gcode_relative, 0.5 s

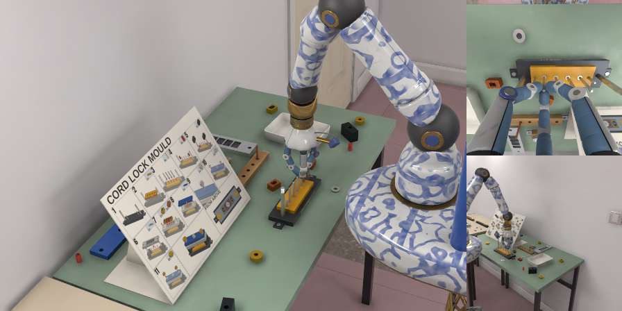R 404 -72 76, 1 0 -100, 49 87 1, 6, tips 0 -12 146, 10 5 147, -8 5 147. Base. Camera -198 1341 1209, 41 -71 -57, -88 -46 -5

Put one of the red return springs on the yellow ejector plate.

G91 G1 X0.0 Y0.0 Z0.0 A0.0 B0.0 C0.0 S17.7
M100 (thumb) 0.0 -4.9 0.1
M100 (index) 4.0 2.6 0.0
M100 (middle) -6.2 3.7 0.1
